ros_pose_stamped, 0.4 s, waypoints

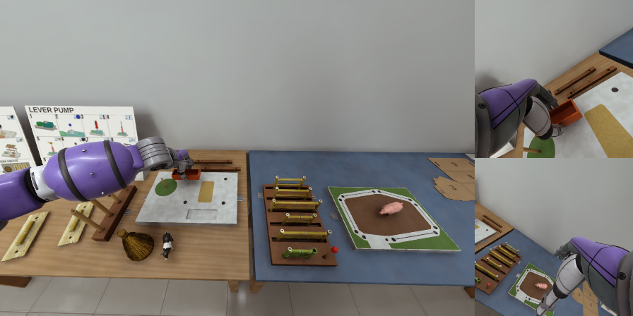R 274 -400 471, 0 0 -100, 100 0 0, 96, tips 15 -12 123, 21 106 124, 4 106 125, -13 107 122. L 545 195 86, 1 0 -100, -100 -4 -1, 29, tips 15 -23 124, 24 -66 125, 7 -67 125, -10 -42 57. Base. Head 0 45. Camera 155 0 548, 71 0 -70, 0 -100 0
right_pose: {position: {x: 0.2736, y: -0.4002, z: 0.4715}, orientation: {x: -0.707, y: -0.707, z: -0.002, w: 0.001}}
right_gripper: {position: 0.0960}
right_thumb: {thumb_x: 0.0149, thumb_y: -0.0120, thumb_z: 0.1231}
right_index: {index_x: 0.0211, index_y: 0.1056, index_z: 0.1242}
right_middle: {middle_x: 0.0039, middle_y: 0.1063, middle_z: 0.1253}
right_ring: {ring_x: -0.0126, ring_y: 0.1067, ring_z: 0.1216}
left_pose: {position: {x: 0.5450, y: 0.1955, z: 0.0858}, orientation: {x: -0.723, y: 0.691, z: -0.003, w: 0.002}}
left_gripper: {position: 0.0289}
left_thumb: {thumb_x: 0.0149, thumb_y: -0.0225, thumb_z: 0.1242}
left_index: {index_x: 0.0245, index_y: -0.0658, index_z: 0.1254}
left_middle: {middle_x: 0.0067, middle_y: -0.0670, middle_z: 0.1248}
left_ring: {ring_x: -0.0098, ring_y: -0.0417, ring_z: 0.0565}
base: {forward: 0.0000, left: 0.0000, turn_left: 0.000}
head: {pan: 0.001, tilt: 0.780}

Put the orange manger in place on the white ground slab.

right_pose: {position: {x: 0.2737, y: -0.4003, z: 0.4711}, orientation: {x: -0.707, y: -0.707, z: -0.002, w: 0.000}}
left_pose: {position: {x: 0.4567, y: 0.1491, z: 0.0827}, orientation: {x: -0.709, y: 0.705, z: 0.001, w: 0.000}}
left_gripper: {position: 0.0140}
left_thumb: {thumb_x: 0.0179, thumb_y: -0.0405, thumb_z: 0.1202}
left_index: {index_x: 0.0229, index_y: -0.0553, index_z: 0.1225}
left_middle: {middle_x: 0.0062, middle_y: -0.0592, middle_z: 0.1220}
left_ring: {ring_x: -0.0098, ring_y: -0.0420, ring_z: 0.0558}
base: {forward: -0.0001, left: 0.0000, turn_left: 0.000}
